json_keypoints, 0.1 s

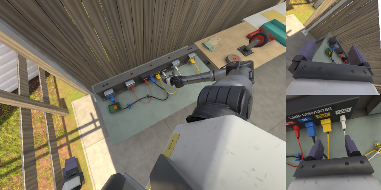R 255 -559 126, 59 -35 -73, -50 -86 0, 61. L 412 276 340, 88 -41 -24, -14 -70 70, 94. Base. Head -57 69. Camera 190 -47 897, 20 -30 -93, -84 -54 0
{"right": {"points": [184.4, -517.3, 213.6, 275.7, -523.6, 125.9, 234.6, -593.9, 126.0]}, "left": {"points": [306.0, 324.4, 369.0, 404.1, 235.6, 380.2, 419.6, 315.9, 300.7]}, "base": [0.0, 0.0, 0.000], "head": [-0.999, 1.200]}

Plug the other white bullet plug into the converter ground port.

{"right": {"points": [163.4, -466.2, 220.6, 262.9, -458.5, 133.0, 205.3, -556.8, 133.0]}, "left": {"points": [306.0, 324.3, 369.0, 404.2, 235.5, 380.2, 419.6, 315.8, 300.7]}, "head": [-0.996, 1.200]}
